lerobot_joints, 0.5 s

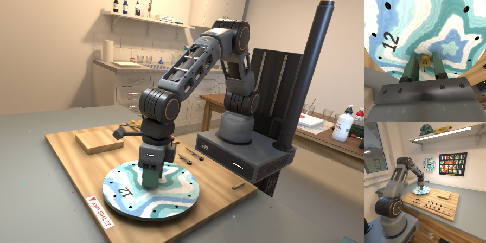R joints -13 38 88 0 54 62, 560 120 61, 1 0 -100, -75 -66 -1, 33. Torso joints 486. Base. Camera 858 517 393, -64 -69 -33, -75 65 12
{"j1.pos": -13.4, "j2.pos": 37.5, "j3.pos": 88.2, "j4.pos": 0.0, "j5.pos": 53.9, "j6.pos": 62.1, "grip.pos": 35, "t1.pos": 486.2, "forward.pos": 0.0, "left.pos": 0.0, "turn_left.pos": 0.0}

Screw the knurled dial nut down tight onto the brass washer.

{"j1.pos": -13.5, "j2.pos": 37.6, "j3.pos": 88.1, "j4.pos": -0.1, "j5.pos": 54.1, "j6.pos": 2.1, "grip.pos": 35, "t1.pos": 486.2, "forward.pos": 0.0, "left.pos": 0.0, "turn_left.pos": 0.0}
